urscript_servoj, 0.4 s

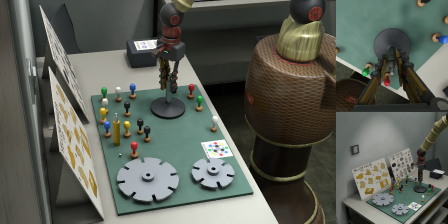R joints 3 13 35 99 0 33 142, 534 -23 122, -1 0 -100, 57 -82 -1, 20. Torso joints 260. Base. Camera 1055 1434 1146, -27 -76 -60, -95 31 4
servoj([0.0508, 0.2287, 0.6086, 1.7350, 0.0079, 0.5736, 2.4761])
rq_move(215)
set_torso([0.260])
set_base([0.000, 0.000, 0.0000])

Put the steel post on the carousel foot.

servoj([0.0486, 0.2289, 0.6084, 1.7327, 0.0002, 0.5729, 2.9274])
rq_move(196)
set_base([0.000, 0.000, -0.0002])
